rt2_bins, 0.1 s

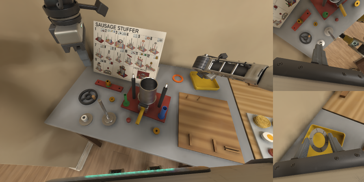R 544 -463 73, 33 -68 -66, -90 -43 0, 55. L 408 135 302, 0 0 -100, -98 -20 0, 0. Base. Head -4 54. Camera 113 -5 529, 59 -4 -81, -7 -100 0

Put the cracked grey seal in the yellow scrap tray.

0 128 129 121 128 128 128 131 128 128 128 128 128 128 255 128 128 128 128 128
